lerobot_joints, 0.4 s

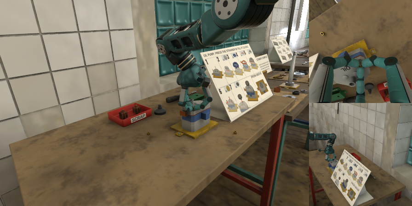R joints 4 43 40 -29 -110 -49, 539 -85 90, 0 0 -100, 75 66 0, 8, tips 0 -13 136, 10 6 136, -10 6 136. Torso joints 842. Base. Camera 101 351 346, 79 -51 -34, -56 -82 -8
{"j1.pos": 4.3, "j2.pos": 42.9, "j3.pos": 39.7, "j4.pos": -29.3, "j5.pos": -110.2, "j6.pos": -48.9, "grip.pos": 5, "thumb_x.pos": 0.0, "thumb_y.pos": -12.6, "thumb_z.pos": 135.5, "index_x.pos": 10.5, "index_y.pos": 6.1, "index_z.pos": 135.9, "middle_x.pos": -10.2, "middle_y.pos": 5.9, "middle_z.pos": 135.6, "t1.pos": 841.7, "forward.pos": 0.0, "left.pos": 0.0, "turn_left.pos": 0.0}

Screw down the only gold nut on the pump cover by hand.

{"j1.pos": 2.0, "j2.pos": 28.0, "j3.pos": 67.3, "j4.pos": -39.5, "j5.pos": -90.7, "j6.pos": -97.8, "grip.pos": 9, "thumb_x.pos": 0.0, "thumb_y.pos": -14.6, "thumb_z.pos": 135.0, "index_x.pos": 11.9, "index_y.pos": 7.0, "index_z.pos": 135.4, "middle_x.pos": -12.1, "middle_y.pos": 6.8, "middle_z.pos": 135.0, "t1.pos": 841.8, "forward.pos": 0.2, "left.pos": 0.0, "turn_left.pos": 0.0}
